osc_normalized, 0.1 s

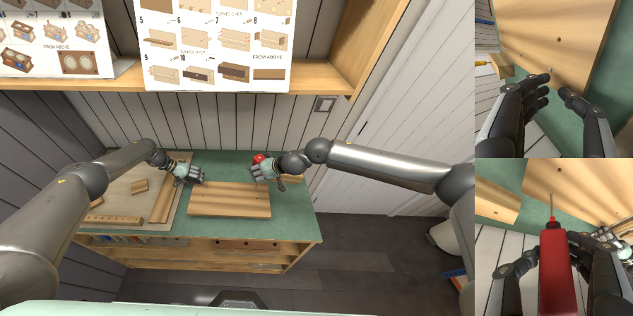R 602 -71 1067, 50 36 -78, -58 82 1, 35, tips 0 -26 144, 23 28 147, 0 27 147, -23 27 147. L 635 213 928, 4 -70 -71, -4 71 -70, 13, tips 0 16 144, 23 -15 146, 0 -15 147, -23 -15 146. Base. Head 2 47. Camera 135 3 1642, 68 3 -73, 4 -100 0

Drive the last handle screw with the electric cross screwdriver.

[0.003, 0.002, -0.009, 0.000, 0.000, 0.000, 0.68, 0.000, 0.000, 0.000, 0.000, 0.000, 0.000, 0.000, 0.000, 0.000, 0.000, 0.000, 0.000, 0.000, 0.000, 0.000, 0.000, 0.000, 0.000, 0.56, 0.000, 0.000, 0.000, 0.000, 0.000, 0.000, 0.000, 0.000, 0.000, 0.000, 0.000, 0.000, 0.000, 0.000, 0.000, 0.000, 0.000]
